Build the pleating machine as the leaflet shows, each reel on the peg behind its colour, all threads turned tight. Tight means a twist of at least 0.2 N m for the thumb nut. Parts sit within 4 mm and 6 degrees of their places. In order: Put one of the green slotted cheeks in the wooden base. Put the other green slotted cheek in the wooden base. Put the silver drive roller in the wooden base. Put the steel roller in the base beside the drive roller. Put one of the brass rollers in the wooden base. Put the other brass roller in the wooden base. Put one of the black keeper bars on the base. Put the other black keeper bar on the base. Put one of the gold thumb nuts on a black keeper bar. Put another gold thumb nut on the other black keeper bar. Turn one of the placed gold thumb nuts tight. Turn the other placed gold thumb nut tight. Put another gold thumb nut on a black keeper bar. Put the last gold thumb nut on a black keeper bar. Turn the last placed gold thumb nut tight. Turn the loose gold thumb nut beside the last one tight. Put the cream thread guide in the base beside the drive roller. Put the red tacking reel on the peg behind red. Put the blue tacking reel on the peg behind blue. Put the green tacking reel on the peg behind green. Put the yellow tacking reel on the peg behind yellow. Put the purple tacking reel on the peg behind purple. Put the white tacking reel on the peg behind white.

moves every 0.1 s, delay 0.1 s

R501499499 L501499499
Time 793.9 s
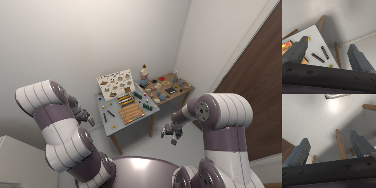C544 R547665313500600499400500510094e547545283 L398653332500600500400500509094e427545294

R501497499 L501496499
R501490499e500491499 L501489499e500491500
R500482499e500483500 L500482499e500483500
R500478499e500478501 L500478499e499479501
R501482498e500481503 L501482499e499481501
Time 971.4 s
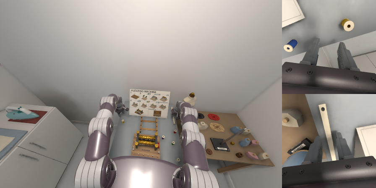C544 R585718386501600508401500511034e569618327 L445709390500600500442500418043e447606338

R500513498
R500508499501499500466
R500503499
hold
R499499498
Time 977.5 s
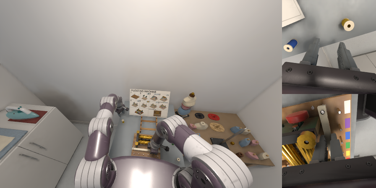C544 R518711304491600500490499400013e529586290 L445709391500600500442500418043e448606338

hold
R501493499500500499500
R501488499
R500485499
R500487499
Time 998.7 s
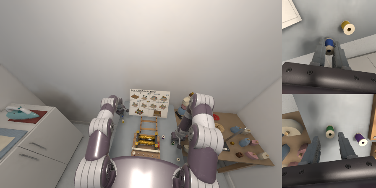C544 R569710322500600500400500510043e568583321 L445713390500600500442500418020e448609339

L500491497500501500500
L501481492500503500500
L505473479500505500500
L509473465500508500500
L512478451499510500500
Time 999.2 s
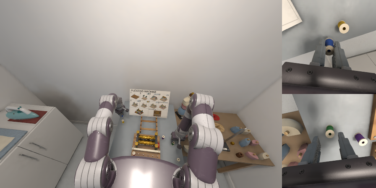C544 R569710322500600500400500510043e568583320 L446707386500600501439501421020e448600337

L514485441499512500500
L515491437499514500500
L515495436499515500500
L515498436499516500500
L515499436499516500500
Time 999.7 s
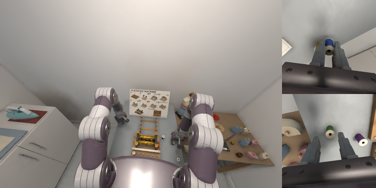C544 R569710322500600500400500510043e568583320 L453700358500600501423501436020e453579329

L515498436499516500500
L515498435499517500500
L516499437499517500500
L519499439499517500500
L528499443499517500500
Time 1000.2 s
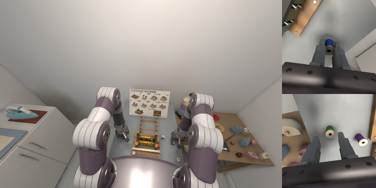C544 R569710322500600500400500510043e568583321 L462700325500600501407500462020e461573321

L537499450499517500500
L547499462499516499500
L555499473499515499500
L560500484499514499500
L561502491499513498500
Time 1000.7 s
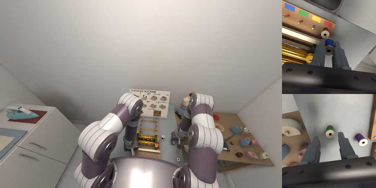C544 R569710322500600500400500510043e568583321 L483700302499600500400499491020e488573308

L555503496499510498500
L547504497500508499500
L533506498500506499500
Re500500499 L521507499500504499500e516508498
L509505500
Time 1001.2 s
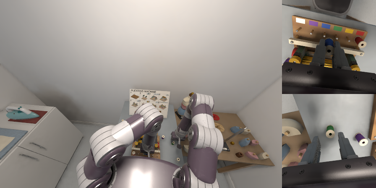C544 R568710322500600500400500510043e568583321 L509701299499600500400499508020e504575296

hold
hold
hold
hold
hold
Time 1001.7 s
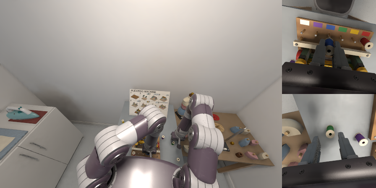C544 R569710322500600500400500510043e568583320 L511703299500600500400500510020e506577296

L499500500
hold
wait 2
L498500498
L498502497
L498504497
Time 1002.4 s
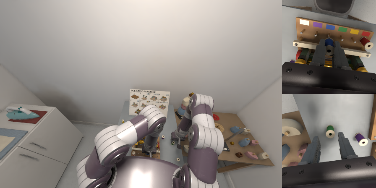C544 R569710322500600500400500510043e568583320 L511704299500600500400500510020e506577296

L498505498
L498505499
L499505499
L500505500
L500505500
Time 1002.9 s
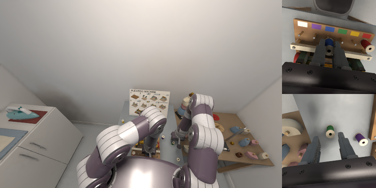C544 R569710322500600500400500510043e568583320 L511707299500600500400500510020e507580297

L499504499
L499504499
L499505499
L499505499
L499505499
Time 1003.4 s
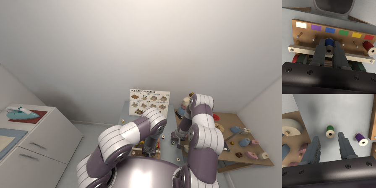C544 R569710322500600500400500510043e568583320 L511710299500600500400500510020e508583297

L499505499
L499504499
L499504499
L499505499
L499505500
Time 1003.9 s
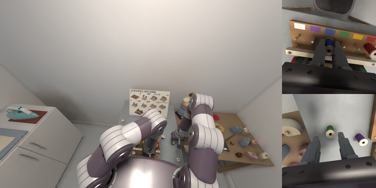C544 R568710322500600500400500510043e568583320 L511713299500600500400500510020e509586298

L499505500
L499505499
L499505499
L499505499
L499503499
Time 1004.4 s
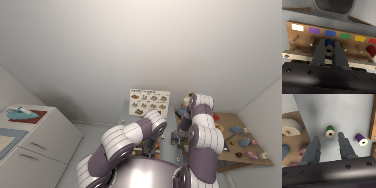C544 R568710322500600500400500510043e568583320 L511716299500600500400500510020e510589298

hold
L499500499
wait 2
R497506498 L499500499500500500510
R495514498 L499500499500500500508
R496521498
